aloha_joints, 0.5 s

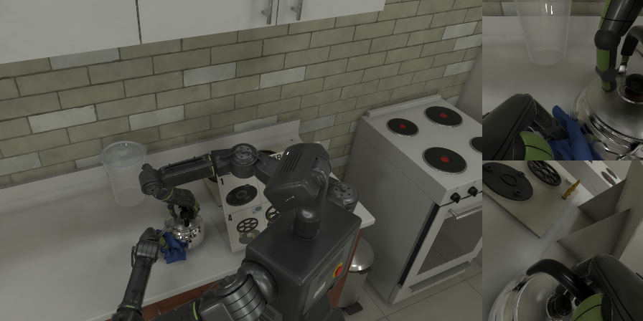R joints 95 -9 -103 52 96 -117 169, 494 -6 112, 1 2 -100, -35 -93 -2, 34, tips 15 23 124, 21 72 126, 4 72 125, -13 72 122, -28 74 110. L joints 45 46 -60 109 50 -46 64, 492 77 32, -7 -58 -81, -99 11 1, 2, tips 7 -35 125, 22 -47 125, 3 -57 128, -13 -48 122, -28 -48 109. Torso joints 469. Base. Camera -307 676 1206, 49 -60 -63, -75 -66 5
[0.793, 0.801, -1.049, 1.896, 0.879, -0.809, 1.108, 0.02, 0.007, -0.035, 0.125, 0.022, -0.047, 0.125, 0.003, -0.057, 0.128, -0.013, -0.048, 0.122, -0.028, -0.048, 0.109, 1.652, -0.156, -1.804, 0.904, 1.678, -2.039, 2.949, 0.35, 0.015, 0.023, 0.124, 0.021, 0.072, 0.126, 0.004, 0.072, 0.125, -0.013, 0.072, 0.122, -0.028, 0.074, 0.110, 0.469, 0.000, 0.000, 0.000]

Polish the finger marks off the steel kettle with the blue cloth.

[0.919, 0.677, -1.080, 1.531, 1.446, -0.750, 0.469, 0.00, 0.018, -0.070, 0.110, 0.019, -0.032, 0.117, 0.004, -0.043, 0.121, -0.013, -0.047, 0.121, -0.028, -0.048, 0.109, 1.630, -0.150, -1.808, 0.916, 1.672, -2.000, 2.957, 0.40, 0.015, 0.023, 0.124, 0.021, 0.075, 0.126, 0.004, 0.077, 0.128, -0.013, 0.072, 0.122, -0.029, 0.074, 0.109, 0.469, 0.000, 0.000, -0.001]
